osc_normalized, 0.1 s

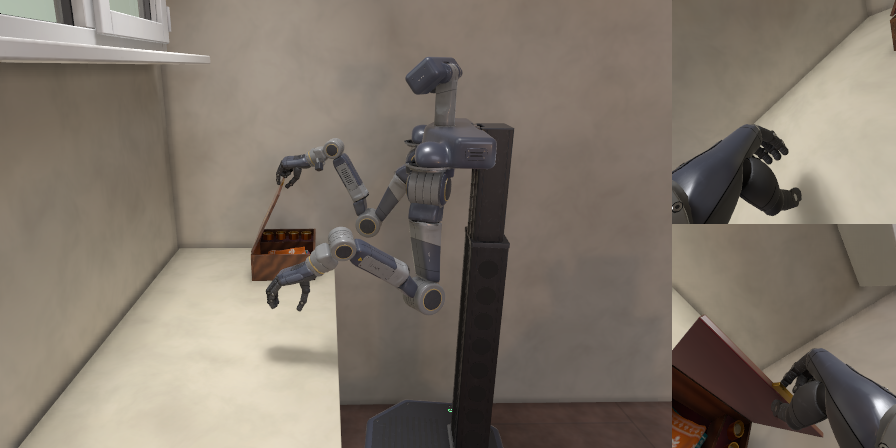R 584 -262 1127, 43 -25 -87, 90 14 41, 7, tips 15 31 124, 15 63 126, 6 43 74, -10 40 67, -22 39 59. L 448 338 932, 18 -1 -98, -98 3 -18, 49, tips 15 -15 125, 21 -79 125, 4 -79 125, -13 -80 121, -28 -82 109. Base. Camera 173 1579 1542, 11 -95 -29, -99 -12 0

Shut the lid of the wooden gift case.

[-0.042, -0.003, -0.027, -0.003, -0.021, 0.000, 0.86, 0.000, 0.000, 0.000, 0.000, 0.000, 0.000, 0.000, 0.000, 0.000, 0.000, 0.000, 0.000, 0.000, 0.000, 0.000, 0.000, 0.000, 0.000, 0.000, 0.000, 0.000, -0.03, 0.000, 0.000, 0.000, 0.000, 0.000, 0.000, 0.000, 0.000, 0.000, 0.000, 0.000, 0.000, 0.000, 0.000, 0.000, 0.000, 0.000, 0.000]
